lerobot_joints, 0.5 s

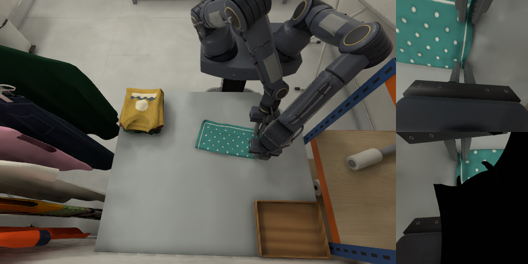R joints -32 62 4 106 99 -37 -69, 440 25 16, 37 -10 -92, -9 -99 7, 11. L joints -7 67 17 75 -42 52 -140, 542 13 13, -1 -6 -100, 9 99 -6, 10. Torso joints 535. Base. Camera 817 -208 817, -42 -3 -91, -3 100 -2
{"right_j1.pos": -32.3, "right_j2.pos": 61.7, "right_j3.pos": 3.8, "right_j4.pos": 106.1, "right_j5.pos": 99.0, "right_j6.pos": -36.8, "right_j7.pos": -68.7, "right_grip.pos": 10, "left_j1.pos": -6.8, "left_j2.pos": 67.4, "left_j3.pos": 17.3, "left_j4.pos": 75.5, "left_j5.pos": -42.5, "left_j6.pos": 51.5, "left_j7.pos": -139.9, "left_grip.pos": 9, "t1.pos": 535.1, "forward.pos": 0.0, "left.pos": 0.0, "turn_left.pos": 0.0}

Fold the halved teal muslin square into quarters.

{"right_j1.pos": -31.8, "right_j2.pos": 61.4, "right_j3.pos": 3.2, "right_j4.pos": 107.1, "right_j5.pos": 97.8, "right_j6.pos": -36.0, "right_j7.pos": -67.9, "right_grip.pos": 6, "left_j1.pos": -7.3, "left_j2.pos": 68.2, "left_j3.pos": 17.4, "left_j4.pos": 74.9, "left_j5.pos": -42.5, "left_j6.pos": 51.6, "left_j7.pos": -139.8, "left_grip.pos": 4, "t1.pos": 534.7, "forward.pos": 0.0, "left.pos": 0.2, "turn_left.pos": 0.0}
